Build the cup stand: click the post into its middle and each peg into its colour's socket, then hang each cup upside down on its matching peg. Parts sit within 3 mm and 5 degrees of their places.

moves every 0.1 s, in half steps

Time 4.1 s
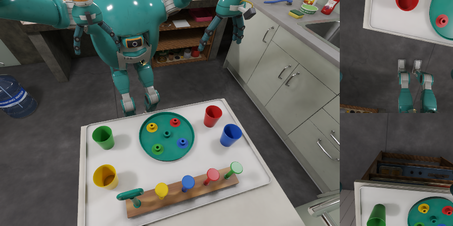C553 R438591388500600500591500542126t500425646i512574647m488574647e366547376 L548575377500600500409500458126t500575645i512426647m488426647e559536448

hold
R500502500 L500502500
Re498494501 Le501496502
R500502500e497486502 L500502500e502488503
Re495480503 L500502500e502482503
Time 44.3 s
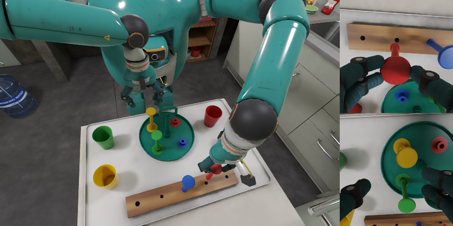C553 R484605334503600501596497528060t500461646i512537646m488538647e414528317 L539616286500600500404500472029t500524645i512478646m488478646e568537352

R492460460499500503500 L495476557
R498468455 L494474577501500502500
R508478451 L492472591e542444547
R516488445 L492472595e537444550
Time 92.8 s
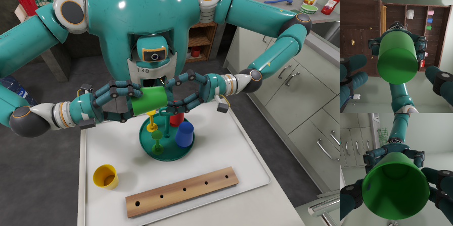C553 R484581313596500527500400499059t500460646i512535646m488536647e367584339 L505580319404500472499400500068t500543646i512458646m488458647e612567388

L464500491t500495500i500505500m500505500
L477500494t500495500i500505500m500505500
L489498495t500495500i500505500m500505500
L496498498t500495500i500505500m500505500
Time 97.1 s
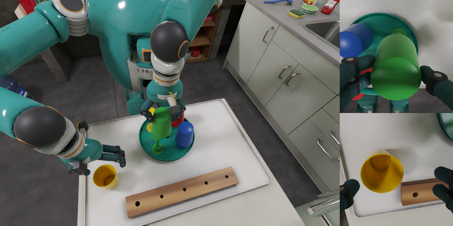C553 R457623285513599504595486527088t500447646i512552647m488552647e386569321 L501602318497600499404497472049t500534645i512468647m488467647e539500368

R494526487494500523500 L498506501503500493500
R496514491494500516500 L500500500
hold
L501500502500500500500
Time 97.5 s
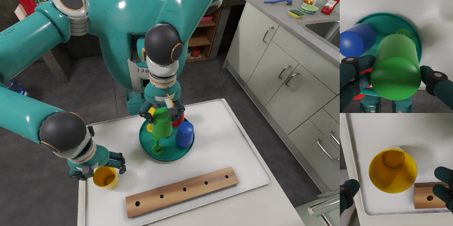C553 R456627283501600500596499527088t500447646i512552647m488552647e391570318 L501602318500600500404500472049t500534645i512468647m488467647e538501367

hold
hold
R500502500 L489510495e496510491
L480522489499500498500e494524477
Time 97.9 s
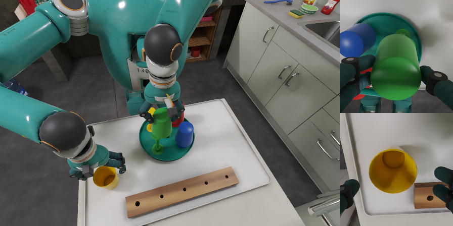C553 R456627283501600500596499528088t500447646i512552647m488552647e391570318 L500603317500600500404500472049t500534645i512468647m488467647e538502366

L479536488e489530474
L485546489499500498500
L492564496
R500496500 L496572498
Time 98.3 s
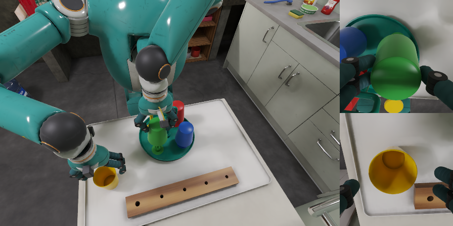C553 R456627283501600500596499528088t500447646i512552647m488552647e390570318 L496614315501600500404501472049t500534645i512468647m488467647e534509360

L500570500
L502558499
L500540500
L500524500
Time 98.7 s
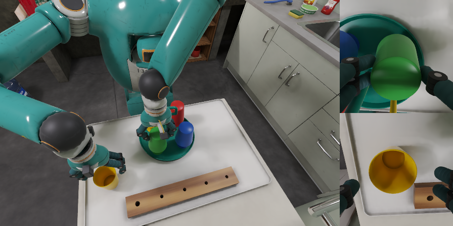C553 R456627283501600500596499528088t500447646i512552647m488552647e390570318 L496627315501600500404501472049t500534645i512468647m488467647e532516356

L500510500
hold
hold
hold
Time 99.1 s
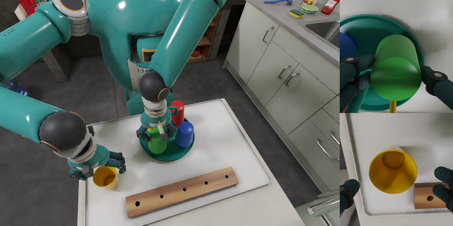C553 R456627283501600500596499528088t500447646i512552647m488552647e390570318 L496627315501600499404501472049t500534645i512468647m488467646e532517355

R498514501t500507500i500496500m500496500 L500502500t500492499i500506498m500506499
R497528502t500508500i500495500m500495500 L500500500t500497500i500502500m500502500
R496542501t500506500 Lt500501500i500499500m500499500
R497548499t500502500i500495500m500495500 Lt500502500i500498500m500498500
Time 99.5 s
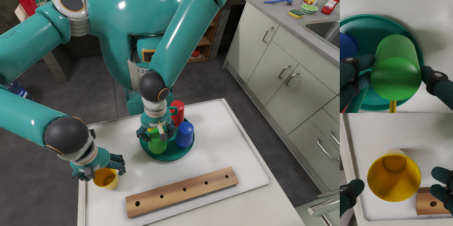C553 R455633284501600500596499528078t500453646i512548647m488548647e390573319 L496627315501600500404501472050t500535646i512468647m488466646e532517355

R498542501i500495500m500495500 Lt500503500i500497500m500497500
R500528500i500495500m500495500 L500498500t500504500i500496500m500496500
R500514500t500501500i500495500m500495500 L500486500t500511500i500488500m500489500
R500504500t500503500i500495500m500495500 L500474500t500509500i500490500m500491500
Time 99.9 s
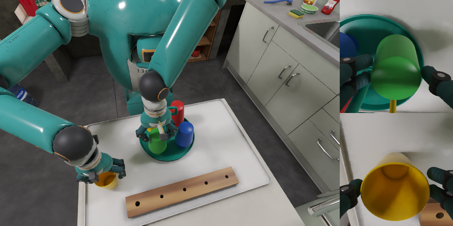C553 R455639284501600500596499528073t500453646i512543647m488543647e390576319 L496626315501600500404501472060t500540646i512463647m488462647e532516356

Ri500495500m500495500 L500460500i500492500
Rt500503500i500495500m500495500 L500452500
Rt500504500i500495500m500495500 L498458501
Rt500505500i500495500m500495500 L501472502e498484511
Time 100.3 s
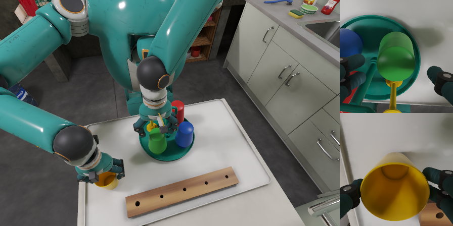C553 R455639284501600500596499528064t500457646i512538647m488537647e390576319 L496617315501600499404501472073t500546646i512455647m488455646e534511359

Ri500495500m500495500 L500486500e496490508
Rt500499500i500495500m500499500
Rt500502500i500499500m500499500
Rt500506499i500497499m500496499
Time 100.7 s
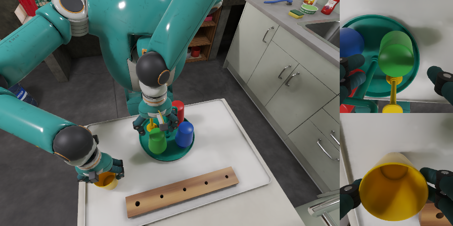C553 R455639284501600500596499528061t500457646i512534647m488536647e390576319 L496615315501600500404501472073t500546646i512455647m488455646e534510360

R500496500t500511499i500495499m500493499 Lt500501500
R500482500t500512499i500493499m500492499 L504496502499500506500
R501464502t500512499i500492499m500492499 L507490503496500512500
R506446505503500491500m500491499 L514482503493500522500
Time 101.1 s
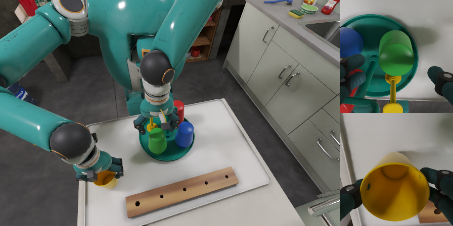C553 R455635284501600500596499528058t500460646i512535646m488536647e390574319 L497614315497600498404496472074t500546646i512455647m488455646e537509360

R511436512506500481500e478472508 L519478506492500530500
R515444519509500474500e473478514 L520476508491500533500
R519454521510500469500 L519474506491500533500
R519460521511500466500 L521472505491500533500
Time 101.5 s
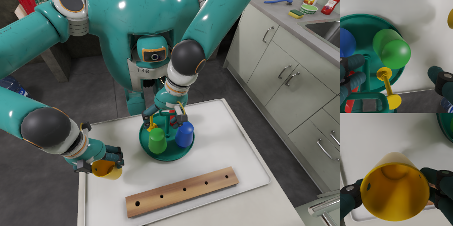C553 R459623287520598505594480527058t500460646i512535646m488535647e384570322 L500609316473596491408472473074t500547646i512455647m488455646e557506365

R519464521511500466500 L522476507492500535500
R519462521511500466500 L519474506491500536500
R520464522511500466500 L519474506491500536500
R520464522509500464500 L519476506491500533500
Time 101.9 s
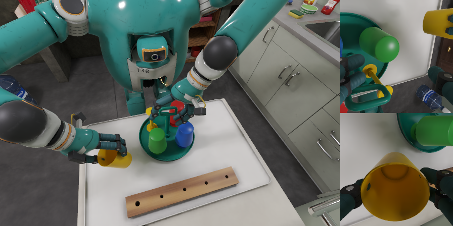C553 R464615293544589513585454524058t500460646i512535646m488535647e378571327 L504603318449585484419447476074t500547646i512455647m488455646e579512371

R519464521508500465500 L518478505492502530500
R518464519509500467500 L515482504494502526500
R517470518510500472500 L512488504496500519500
R512478514507500478500 L507490503496500515500
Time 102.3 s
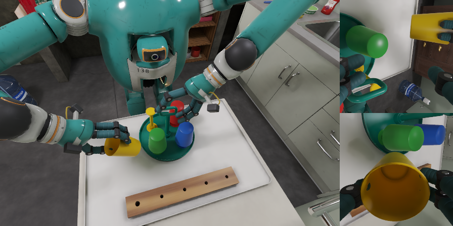C553 R469607297564575518572433520058t500460646i512535646m488535647e373574331 L507598319434572480431431480074t500547646i512455647m488455646e594522377

R508484509504500485500e490502510 L507490503496500515500
R510484510504500485500 L511486505495500521500
R512480514506500481500 L515482504494500526500
R514476517507500475500 L518480505493500532500
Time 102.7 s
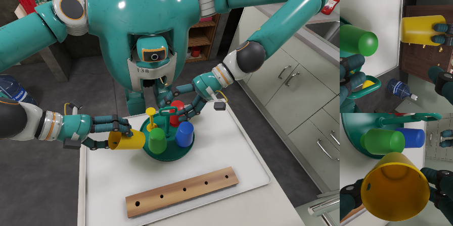C553 R471602300573565521563424517058t500460646i512535646m488535647e371575333 L509595320424560477442420483074t500547646i512455647m488455646e603532382

R520470518508500470500 L519476506491500536500
R522466521509500467500 L519476506491500536500
R520464522511500466500 L517476508489502534500
R520464522511500466500 L517476508489502534500
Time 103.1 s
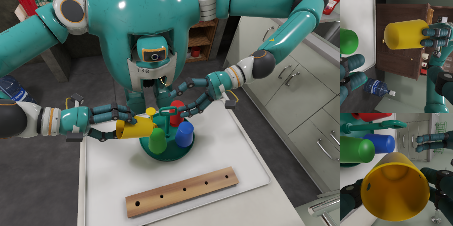C553 R476595304586544524542410512058t500460646i512535646m488535647e369582336 L513589321411537474465407490074t500547646i512455647m488455646e613549391

R522466521511498466500e500540514 L518478505491500536500
R522466521509498464500e503542512 L512478504491500536500
R522466521509500464500e507548514 L507480503491500533500
R520468522510500469500e512554514 L494484499492500527500
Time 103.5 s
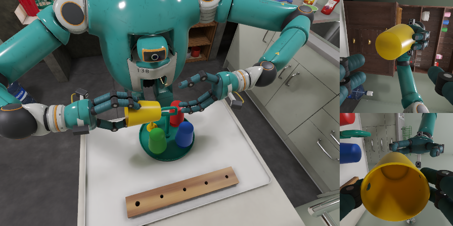C553 R481587309595518527517402504058t500460646i512535646m488535647e370591339 L516583322405511472490401497074t500547646i512455647m488455646e616565397

R518470519508500473500e519558514 L482484495495500521500
R515480514507500478500e521554512 L471494493499500513500
R508484509504500485500e517540510 L467496491499500506500
R503494505502500492500 L479502495
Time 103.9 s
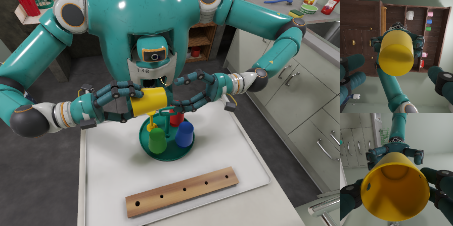C553 R484581313596501527501400500058t500460646i512535646m488535647e374602342 L510581320404500472500400500074t500547646i512455647m488455646e615572394

R501498502
L500500500
hold
Lt500496500i500504500m500504500
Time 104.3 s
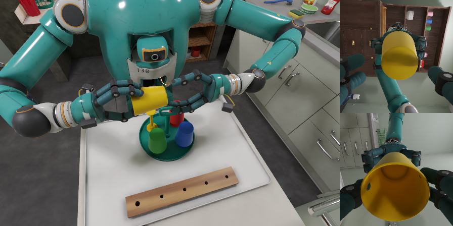C553 R484581313596499527499400500058t500460646i512535646m488535647e374603342 L509581320404500472500400500074t500547646i512455647m488455646e614573393

L489498498t500495500i500505500m500505500
L478496496t500495500m500505500
L465496492t500495500i500505500m500505500
L459498489t500495500i500505500m500505500e483500468
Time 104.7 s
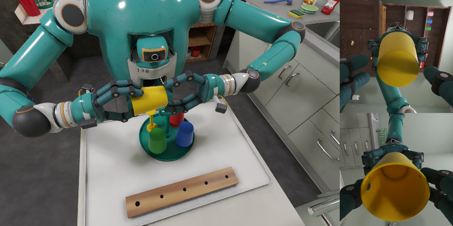C553 R484581313596499527499400500058t500460646i512535646m488535647e374603342 L504580319404500472500400500063t500541646i512461647m488461646e613573390

L464498491t500495500i500505500m500505500e485500471
L477498494t500495500i500505500m500505500e490502482
L489502498500498500500t500495500i500505500m500505500e496502491
Lt500495500i500505500m500505500
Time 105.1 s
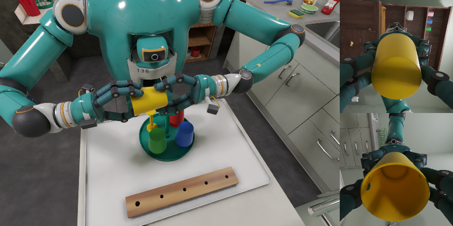C553 R484581313596499527500400499058t500460646i512534646m488535647e374603342 L499580318404500471500400500052t500536646i512466647m488466647e610574385

Lt500500499i500505500m500505500
Lt500501500i500505500m500500501
Lt500498500i500501500m500501500
Lt500493499i500502499m500503499
Rt500508499i500494499m500493499 Lt500488498i500504498m500507498
Rt500503500i500498500m500498500 Lt500488498i500507499m500507499
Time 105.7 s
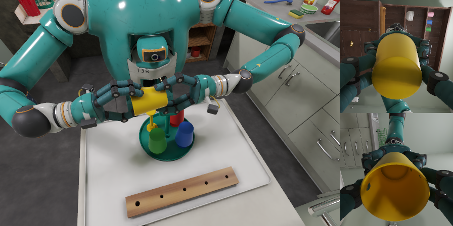C553 R484581313596499527500400500058t500459646i512534646m488535647e374603342 L499580318404500471500400500049t500535645i512469646m488468646e610573385

R500500500501500502500t500499500i500501500m500501500 Li500507499m500507499
Rt500498500i500502500m500502500 Lm500508499
Rt500497500i500504500m500504500
Rt500496500i500505500m500505500
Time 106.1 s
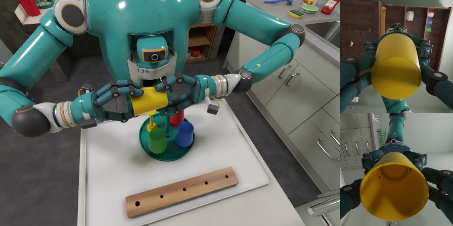C553 R484581313596500527500400499064t500456646i512537647m488538647e374602342 L499580318404500471500400500049t500534645i512469647m488468647e610574385

R497500499t500488500i500514500m500513500 L503500501
R482500495i500515500m500514500 L512500504
R463500489t500493500 L518500509501500494500
R447502486499500503500e485504520 L515504514504500485500
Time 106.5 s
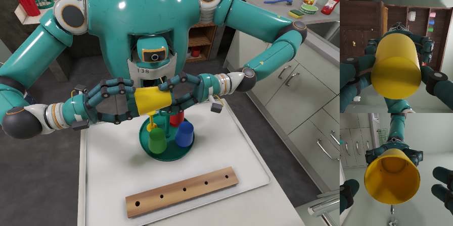C553 R479581311596500527501400499088t500446646i512551647m488551647e372602343 L502581319404503471497400499049t500534645i512469647m488468647e612572387

R440506483496500508500e484498519 L504508517507502478500
R449512482494500519500 L494510519508502473500
R464518483492500530500 L489510520509500467500
R475518488491500536500 L489510520511500466500
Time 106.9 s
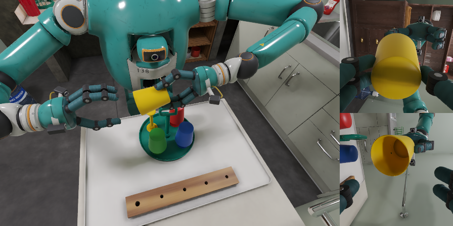C553 R469584308595518527518402504089t500446646i512552647m488552647e367597345 L501583323407526473475403492049t500534645i512469647m488468647e611554387

R480518489491500536500 L489512520509500467500
R483520490491500536500 L488512518508500465500
R486520490489500537500 L486512519509500464500
R484518491489500537500 L486510519511500466500
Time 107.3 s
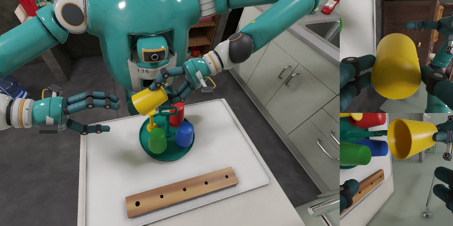C553 R465589305586545524544411512089t500446646i512552647m488552647e365585342 L498587328417550475452414486049t500534645i512469647m488468647e603530384

R484518491489500534500 L486510519511500466500
R486520490491498533500 L486512519509500464500
R487518492491500533500 L486512519508500465500
R490514492493500525500e504466488 L486512519509500467500
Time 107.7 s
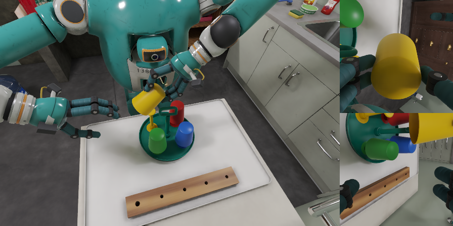C553 R461593303572566521564425518089t500446646i512552647m488552647e366576338 L496590332433571480432430480049t500534645i512469647m488468647e587509382

R492508496495500518500e505476489 L486512519511502466500
R493508497496500515500e506484491 L486514519509502464500e391428504
R493508497494500516500 L488514518508500465500
R491512494493500522500 L488514518509500467500
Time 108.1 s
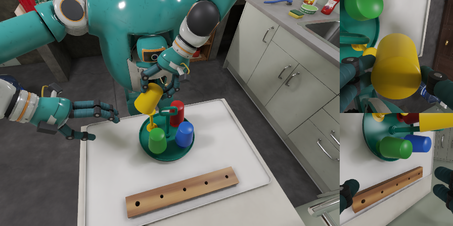C553 R459595302563576518573435521089t500446646i512552647m488552647e367571336 L494594336454588486416452476049t500534645i512469647m488468647e564494382

R490518492492500530500 L491514516510500472500
R487520492489500534500 L495510511507500478500e443484502
R486520490491500536500 L496506508503500483500e462492502
R486520490491500536500 L496506508503500486500
